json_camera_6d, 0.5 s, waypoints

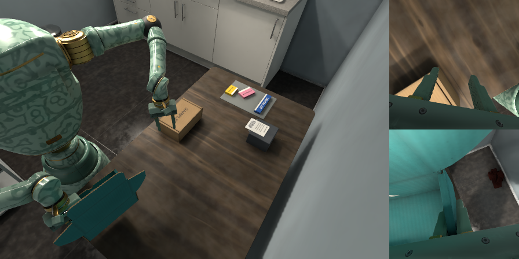R -386 342 779, 31 82 48, -69 54 -48, 9. L -123 -12 1008, 8 77 63, -98 17 -7, 54. Base. Camera 945, 4 -61 -79
{"right": {"position": [-0.386, 0.342, 0.779], "rotation": [0.652, 0.184, -0.736, -0.691, 0.544, -0.476], "gripper": 0.009}, "left": {"position": [-0.123, -0.012, 1.008], "rotation": [0.164, 0.613, -0.773, -0.983, 0.168, -0.075], "gripper": 0.054}, "base": [0.000, 0.000, 0.000]}

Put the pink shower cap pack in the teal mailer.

{"right": {"position": [-0.402, 0.361, 0.728], "rotation": [0.627, 0.205, -0.752, -0.720, 0.521, -0.458], "gripper": 0.000}, "left": {"position": [-0.045, -0.117, 1.059], "rotation": [-0.287, 0.672, -0.682, -0.958, -0.198, 0.208], "gripper": 0.065}, "base": [0.000, 0.000, 0.000]}
